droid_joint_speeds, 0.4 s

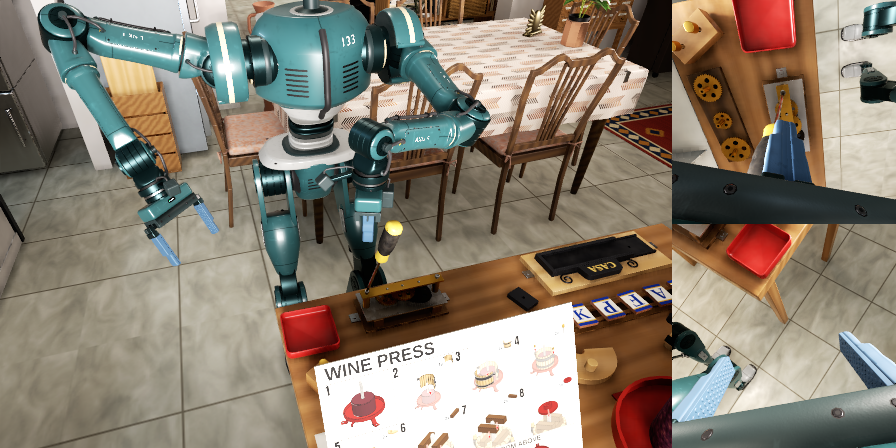R joints 3 111 -40 127 -70 20 -35, 339 -351 177, 36 36 -86, 71 -70 0, 110. L joints 75 7 -70 79 71 -104 134, 487 -10 237, 1 0 -100, -93 38 -1, 0. Torso joints 439. Base. Camera 1154 -261 816, -76 21 -61, 28 96 -1

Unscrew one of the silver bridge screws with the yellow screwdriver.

[0.00, 0.00, 0.00, 0.00, 0.00, 0.00, 0.00, 0.00, 0.00, 0.00, 0.00, 0.00, 0.00, 0.00, 0.00, 0.54, 0.000, 0.000, 0.000, 0.000]
